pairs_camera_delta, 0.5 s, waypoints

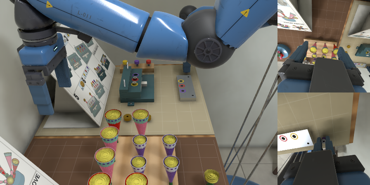R 203 -103 1109, 5 84 54, 5 -55 84, 15. L -179 4 565, 5 84 55, 12 -55 83, 94. Base. Camera 1343, -5 -84 -55

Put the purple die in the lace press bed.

R: position x=-123 y=-14 z=-57 rotation rx=-0.1 ry=+0.0 rz=+0.1 grip=-15 | L: position x=+0 y=+0 z=+0 | base forward=+0 left=+0 turn_left=+0.0
